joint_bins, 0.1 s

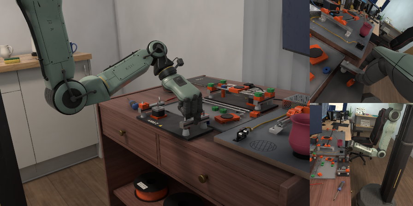R joints -5 -2 112 -38 -101 83, 492 -93 63, 12 0 -99, 6 -100 1, 5, tips 21 39 149, 21 72 150, 8 54 75, -13 52 68. Torso joints 645. Base. Camera -92 -809 412, 50 81 -30, 84 -54 -6

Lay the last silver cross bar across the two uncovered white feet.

128 128 127 128 129 129 0 127 121 131 127 134 131 128 128 128 128 128 128 128 128 128 128
